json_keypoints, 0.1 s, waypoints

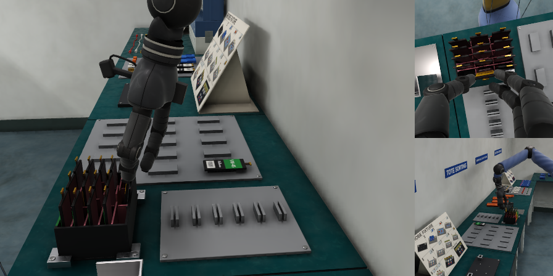R 585 -398 119, -27 6 -96, 40 91 -6, 32, tips 0 -29 176, 15 30 178, -15 22 177. Camera 536 -1006 416, 25 89 -39, 96 -27 0
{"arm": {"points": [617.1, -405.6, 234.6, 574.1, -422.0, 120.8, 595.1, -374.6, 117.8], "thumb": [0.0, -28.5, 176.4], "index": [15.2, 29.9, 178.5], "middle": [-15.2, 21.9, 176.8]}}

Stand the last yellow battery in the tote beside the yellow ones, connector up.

{"arm": {"points": [613.8, -405.4, 224.4, 575.5, -414.8, 109.6, 590.4, -381.1, 107.8], "thumb": [0.0, -21.7, 174.7], "index": [15.2, 21.2, 176.2], "middle": [-15.2, 21.0, 176.5]}}
